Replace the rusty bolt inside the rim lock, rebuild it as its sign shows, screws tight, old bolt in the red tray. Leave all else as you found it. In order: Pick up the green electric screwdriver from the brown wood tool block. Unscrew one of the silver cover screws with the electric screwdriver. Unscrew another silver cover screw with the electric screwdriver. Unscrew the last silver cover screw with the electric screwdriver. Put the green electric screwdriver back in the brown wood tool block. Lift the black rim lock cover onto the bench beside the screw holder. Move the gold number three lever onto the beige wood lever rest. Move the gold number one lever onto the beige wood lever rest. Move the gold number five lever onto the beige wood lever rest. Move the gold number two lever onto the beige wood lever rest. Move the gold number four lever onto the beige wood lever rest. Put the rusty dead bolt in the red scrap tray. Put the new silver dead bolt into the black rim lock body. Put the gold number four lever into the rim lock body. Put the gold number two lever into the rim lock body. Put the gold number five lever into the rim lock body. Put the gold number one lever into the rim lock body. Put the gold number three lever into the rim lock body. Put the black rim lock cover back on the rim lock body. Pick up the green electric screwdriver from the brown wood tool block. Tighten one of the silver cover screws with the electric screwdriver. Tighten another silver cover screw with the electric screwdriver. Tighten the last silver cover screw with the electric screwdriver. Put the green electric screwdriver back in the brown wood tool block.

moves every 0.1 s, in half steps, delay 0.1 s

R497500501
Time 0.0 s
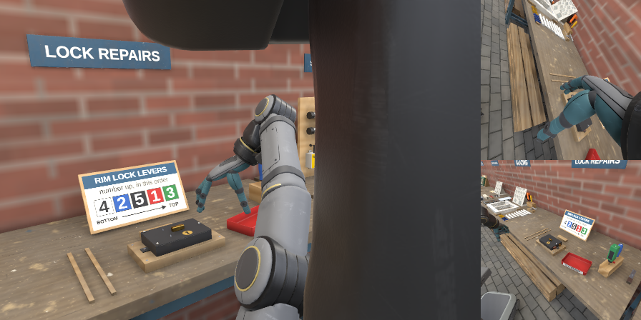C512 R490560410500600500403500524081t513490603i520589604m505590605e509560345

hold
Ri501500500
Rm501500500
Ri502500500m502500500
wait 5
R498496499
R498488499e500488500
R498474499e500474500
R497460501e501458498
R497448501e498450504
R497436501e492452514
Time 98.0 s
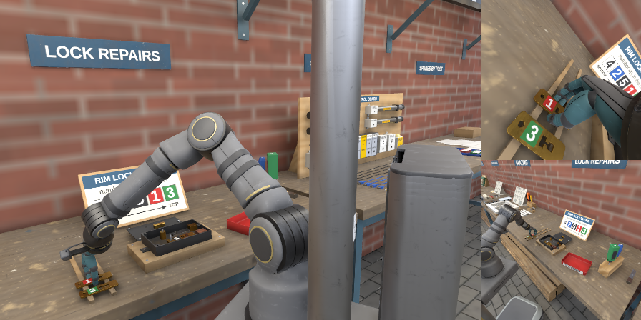C512 R402616443500600500441500581024t512517604i520553605m506553605e485525427

hold
Rt501505499i500498499m499497499
Rt500501500i500499500m500499500
Rt500499500i500501500m500501500
Rt500499500i500502500m500502500
Rt500498500i500503500m500503500
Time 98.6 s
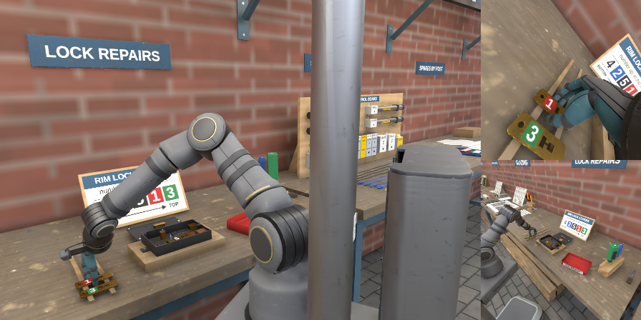C512 R402616443501600500441501581026t512515605i520553605m506554605e485525427

Rt500497500i500503500m500503500
Rt500495500i500509500m500509500
Rt501498500
Rt501501500i500506500m500506500
Ri500503500
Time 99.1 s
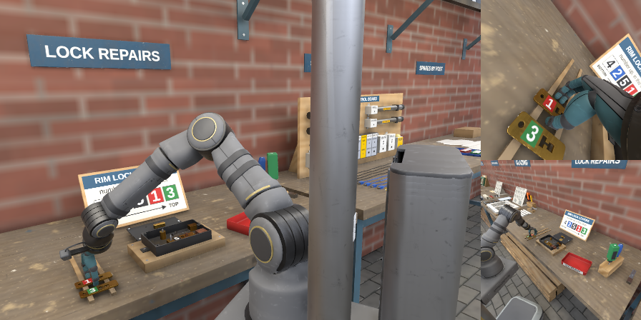C512 R402616443501600500441501581038t512511604i520562605m506562605e485525427

R501488503t500502500
R501470503
R510448507m500501500
R522430519e543462491
R546428536i500501500e561456492
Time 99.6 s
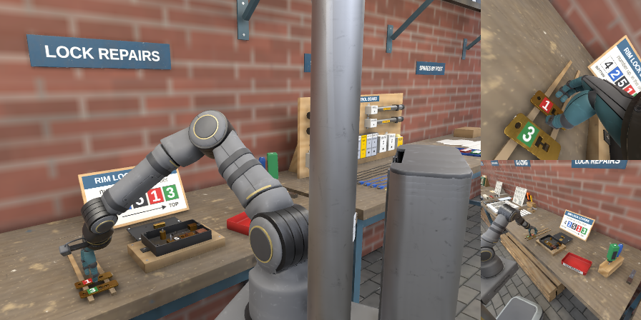C512 R402612443500600500441501581039t513513604i520565605m506565605e486523427

R568438555e573454491
R586458569t500499500m500501500e578456490
R595474576e575462488
R599484578500500500500i500501500e571468486
R599488578
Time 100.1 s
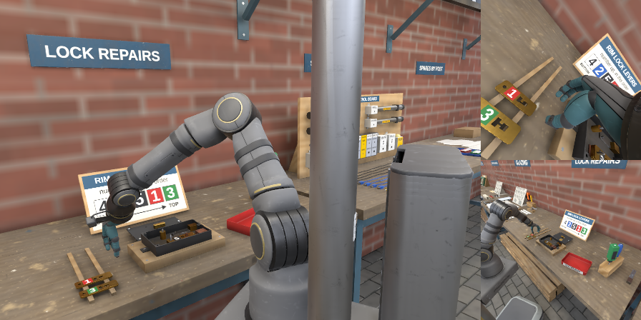C512 R416601454500600500441500581040t513513604i520565605m506566605e500514425

R600488581t500499500i500501500m500501500
R598488580
R598490580t500499500i500501500
R599490578e560496498
R594498575t500499500i500501500m500501500
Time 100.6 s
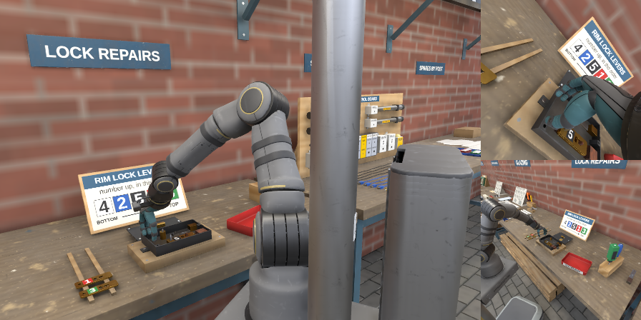C512 R436599470500600500441500581042t513512604i520566605m506567605e513509421

R582508567
R560524548
R533538527
R512542511
R501540503
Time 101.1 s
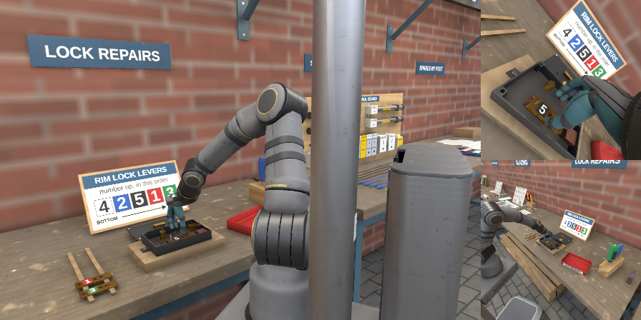C512 R452601482500600500441500581044t512511604i520567605m506568605e522511424

R500528500
hold
hold
hold
Rt500505500i500495500m500495500
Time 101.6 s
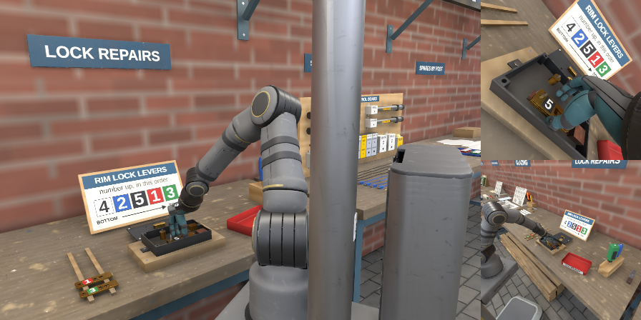C512 R452607483500600500441500581044t512511604i520567605m506568605e519511425

hold
Rt500505500i500495500m500495500
R497500501t500499500i500495500m500495500
Ri500495500m500495500
Ri500495500m500495500
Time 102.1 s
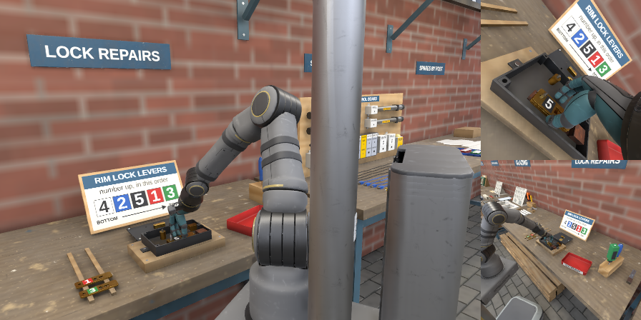C512 R452606482500600500441500581035t512513605i520560605m506561605e519511425

Ri500495500m500495500
Ri500495500m500495500
Ri500495500m500495500
Ri500495500m500495500
Ri500495500m500495500
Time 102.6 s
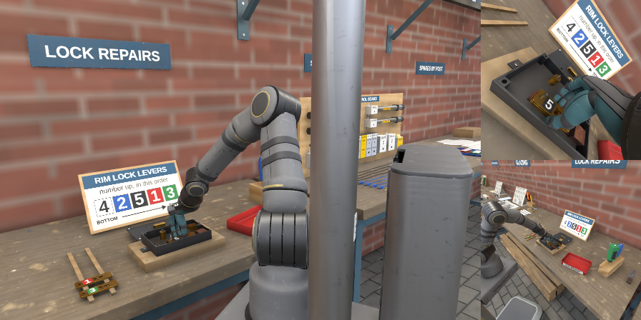C512 R452607483500600500441500581028t512512605i520553605m506553605e519512425

Ri500495500m500495500
Rt500503500i500498500m500499500
Rt501508499i499499499m499499499
Rt501513499i499497499m499497498
hold
Rt501512498i499494498m500494498
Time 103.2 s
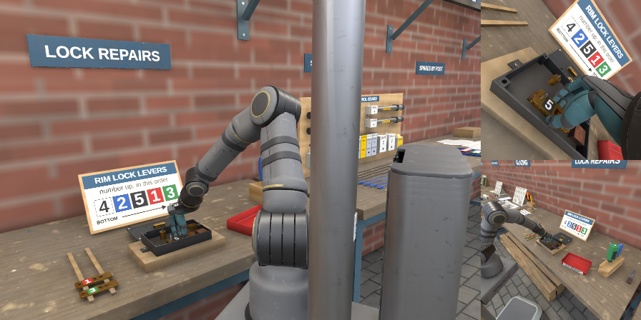C512 R452607483500600500441500581024t513513605i520550606m505550605e519512425

hold
Rt500511498
hold
hold
R500486500
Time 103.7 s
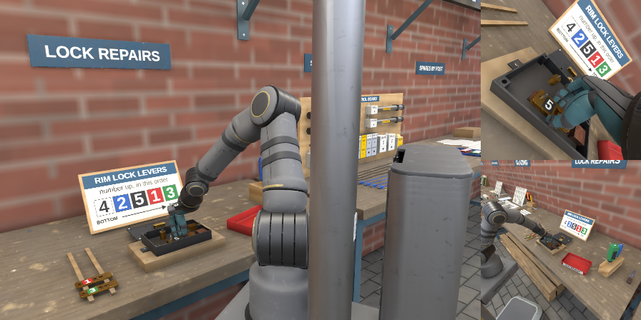C512 R452607483500600500441500581024t512514605i520549605m506550606e519512425

R500472500
R500458500
R495452497
R466458484
R429468467e476498498
